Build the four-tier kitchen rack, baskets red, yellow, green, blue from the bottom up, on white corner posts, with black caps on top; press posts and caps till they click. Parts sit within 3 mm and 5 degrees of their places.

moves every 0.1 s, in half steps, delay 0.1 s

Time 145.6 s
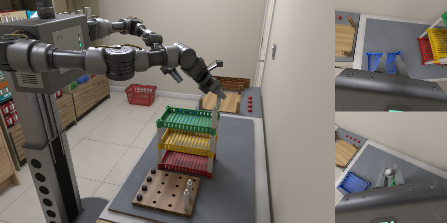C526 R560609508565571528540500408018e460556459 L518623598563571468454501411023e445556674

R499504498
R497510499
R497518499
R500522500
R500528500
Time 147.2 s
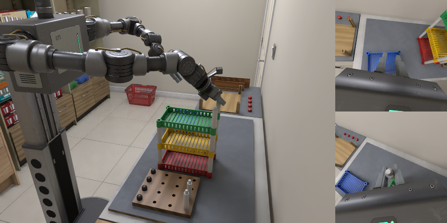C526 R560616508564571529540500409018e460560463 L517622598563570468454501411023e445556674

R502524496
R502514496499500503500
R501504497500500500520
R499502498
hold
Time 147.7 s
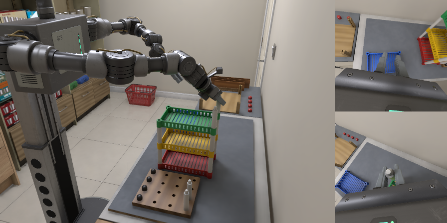C526 R560616508565571529541500409018e460560461 L518623598563571468454501411023e445556674

hold
R497496499
R491488497
R483478492
R467470479500502500500
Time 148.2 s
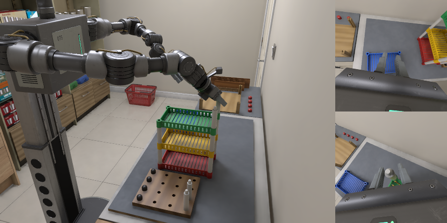C526 R559615508565571528540500409038e460560459 L518622598563571468454501411023e445556674

R447464468500504500500
R427474452500508500500
R414490440500514500500
R406504431500516500500
R408510427501518502500
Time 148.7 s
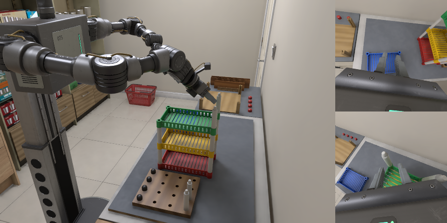C526 R545609499566571524535500406038e455560437 L518622597563571468454501411023e445556674

R417526419501520502500
R431540411500522500500e453524423
R446558409500524500500e454528435
R461566406501526502500
R472574408499526503500
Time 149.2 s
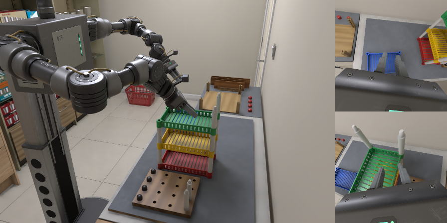C526 R525616477570570512517500401038e444565415 L518622598563571468454501411023e445556674

R482580409498524501500
R489584411500524500500
R493584411500522500500
R495582414500520500500
R495584414500520500500
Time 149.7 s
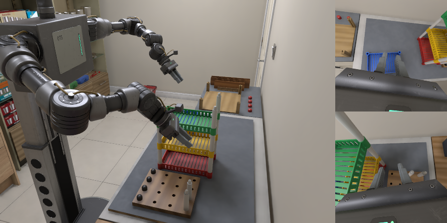C526 R521636454570571497496500400038e433576406 L518623597563571468454501411023e445556674

R495582424499518498500
R494576437499514498500
R496558462500508500500
R499540484500506500500
R501520497
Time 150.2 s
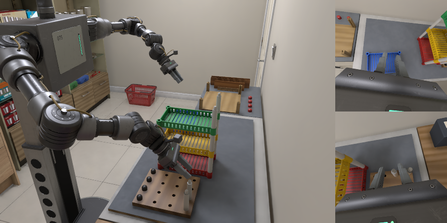C526 R520656437569571487482500402038e426585403 L518622597563571468454501411023e445556674

hold
hold
R499500498
hold
R502504499
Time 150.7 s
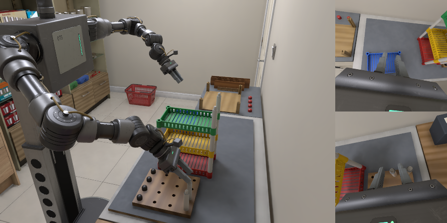C526 R520659436569571486480500402038e426586404 L518623598563571468454501411023e445556674

R504512499
R512528499
R519546497
R521556496
R515556497
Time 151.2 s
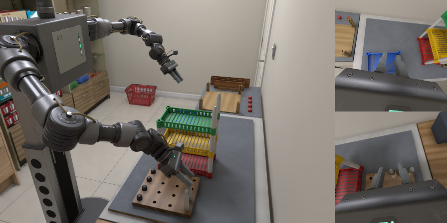C526 R522664436569571486480500402038e427589407 L518622598563571468454501411023e445556674

R509546499
R504532499
R500520500
R499510498
hold
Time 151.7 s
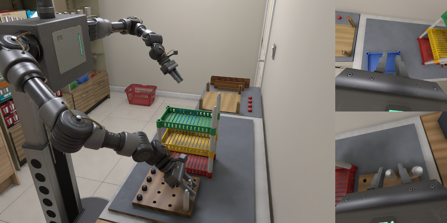C526 R525675435569571486480500402038e429594413 L518623597563571468454501411023e445556674

hold
R500498500500500500462
hold
hold
hold
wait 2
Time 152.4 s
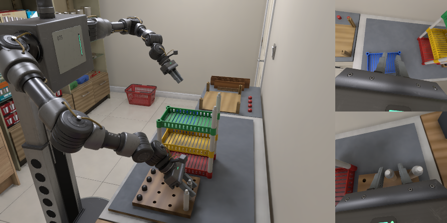C526 R525675435569571486480500402037e429594413 L518623597563571468454501411023e445556674

hold
hold
R500494500
R500482500
R500460500
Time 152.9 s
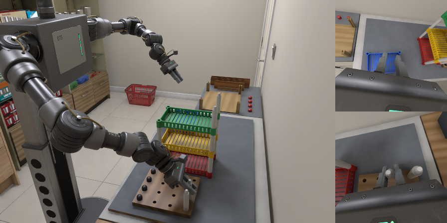C526 R525675435569571486480500402018e429594413 L518623597563571468454501411023e445556674

R498440501
R496420512500494500500
R496408529500488500500
R493402543500480500500e504444471
R490398550500476500500
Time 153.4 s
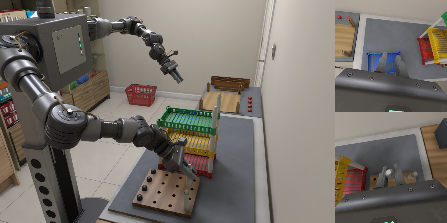C526 R524656439570571490486500401018e428586406 L518623597563571468454501411023e445556674

R490396553501474502500
R490396553501474502500
R487398557500472500500
R486400562500468500500
R485408570501466502500
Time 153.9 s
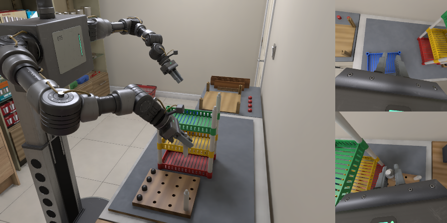C526 R521630453571570506509500400018e430572401 L518623597563571468454501411023e445556674

R482416582501464502500
R479428594500464500500
R477440602500464500500
R474452609500464500500
R474466612498466501500e538472539
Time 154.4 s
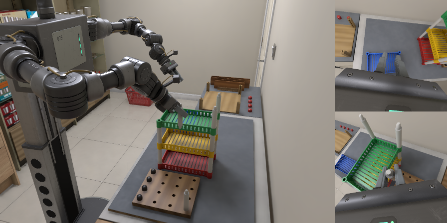C526 R516611476565570528540500408018e435561404 L518623597563571468454501411023e445556674

R473480614500468500500
R471490618501470502500
R471498615501472502500
R473500614500474500500
R473500610500476500500
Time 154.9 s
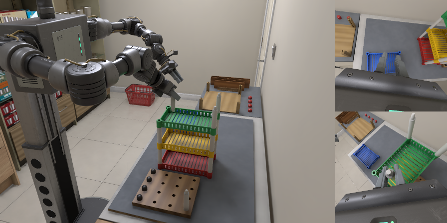C526 R509607505555571544563500422018e445558416 L518623597563571468454501411023e445556674

R474500602500478500500
R479502579500484500500
R486508551502492499500
R493508522502496499500
R497506507
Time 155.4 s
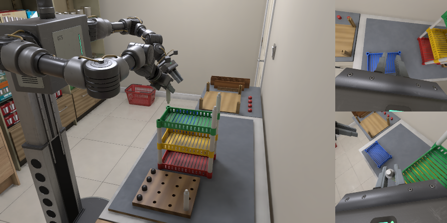C526 R503608526548571551573500432018e452559430 L518623598563571468454501411023e445556674

hold
hold
hold
hold
hold
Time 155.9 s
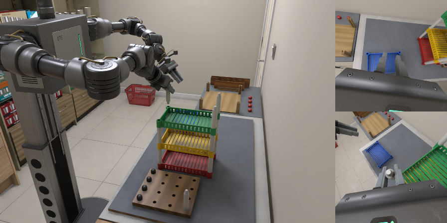C526 R503609526548571552574500432018e452560430 L518623598563571468454501411023e445556674

hold
hold
hold
hold
R501504502
R501508502498500501500
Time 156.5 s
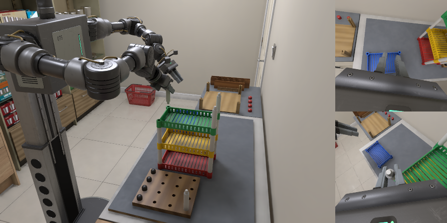C526 R503609526548571552574500432018e452560430 L518623597563571468454501411023e445556674

R500516500
R500522500
R500528500
R500530500
R501530497
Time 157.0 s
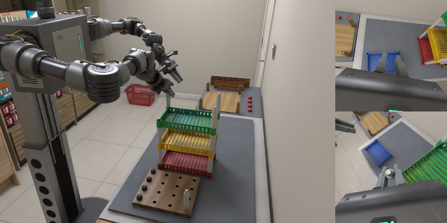C526 R504614526548571552574500432018e452563431 L518623597563571468454501411023e445556674

R502528496499500503500
R502532496
R505540497496500505500
hold
hold
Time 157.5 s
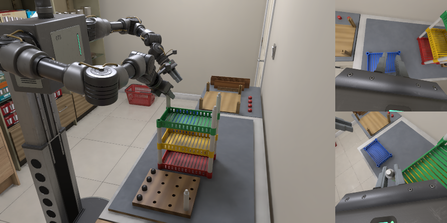C526 R503616526548571552574500432018e452566431 L517622598563570468454501411023e445556674

hold
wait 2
R503532498498500504500
R502522499
R500512500498500501500
R500504500498500501520
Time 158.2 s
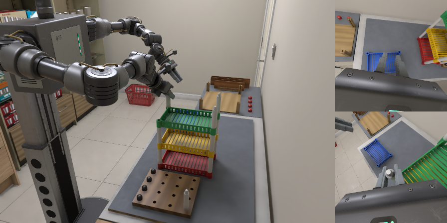C526 R503616526548571552574500432018e452566431 L517622598563571468454501411023e445556674

hold
R498502501500500500500
hold
R497496499
R496490493
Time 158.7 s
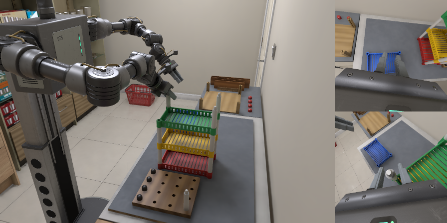C526 R503616526548571552574500432038e452566431 L518622598563571468454501411023e445556674

R488480486
R478468471500502500500
R468464456
R458476434500506500500e472474440
R452490414500512500500
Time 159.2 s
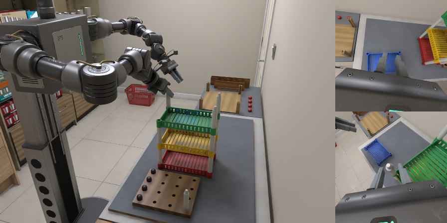C526 R499610521548571551573500432038e450562425 L518623598563571468454501411023e445556674

R452502402500514500500
R455508397500516500500
R471520396500516500500
R486532394499516503500
R504544394499518503500
